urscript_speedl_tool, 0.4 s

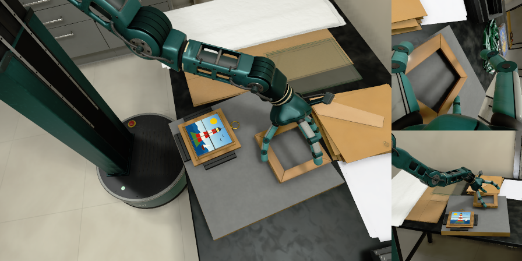R 201 605 246, 28 65 -71, -68 -38 -62, 148, tips 0 -94 147, 53 31 155, -84 48 145. Base. Camera 696, -11 87 48, 99 13 0

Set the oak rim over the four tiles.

speedl(in_tool([-0.101, 0.113, -0.116, 0.00, 0.00, 0.00]), a=5)
rq_move(20)
set_thumb([0.000, 0.000, 0.000])
set_index([0.000, 0.000, 0.000])
set_middle([0.000, 0.000, 0.000])
set_base([0.000, 0.000, 0.000])
